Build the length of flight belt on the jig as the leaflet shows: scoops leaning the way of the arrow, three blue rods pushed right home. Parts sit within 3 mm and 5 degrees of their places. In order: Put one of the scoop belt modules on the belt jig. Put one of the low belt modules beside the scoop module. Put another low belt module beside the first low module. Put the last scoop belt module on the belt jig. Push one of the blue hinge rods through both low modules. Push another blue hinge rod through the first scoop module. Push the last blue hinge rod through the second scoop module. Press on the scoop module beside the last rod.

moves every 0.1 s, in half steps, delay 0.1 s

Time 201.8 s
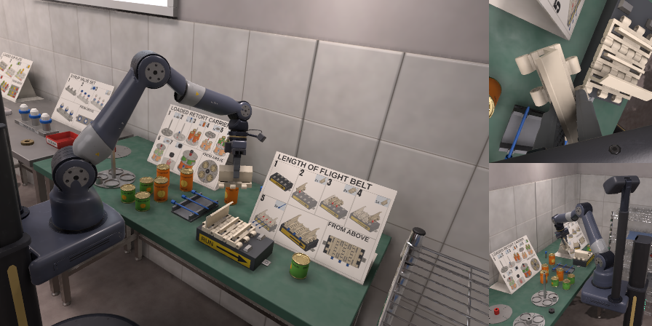C523 R507628522502594467504467406014e437539503

R525490443500584500500
R537494433500582500500
R544498425500582500500
R545500423500584500500
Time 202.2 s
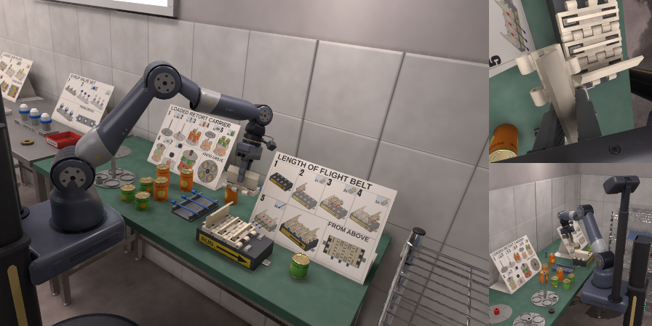C523 R514626509481594473447467422014e447545498

R535500427500582500500
R523500432500582500500
R510502436498582499500
R503504439499582497500
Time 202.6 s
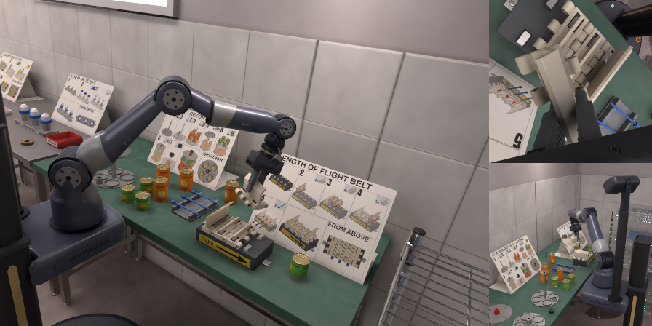C523 R521626494468594489412466468014e458553488

R503510437501582498500
R511516434501582498500
R519524435500578500500
R520528439500572500500
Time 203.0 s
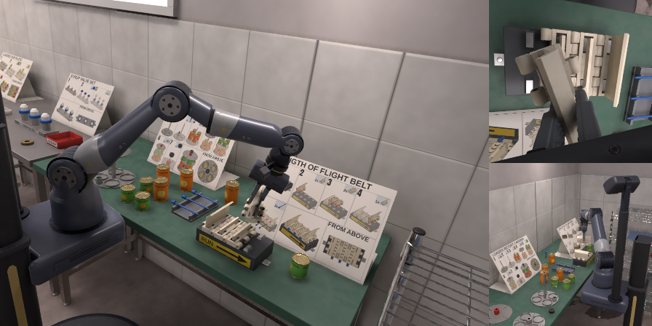C523 R524629480468594509409467526014e460554476

R512536460500548500500
R506544479498524499500
R502542494499508497500
R500534500
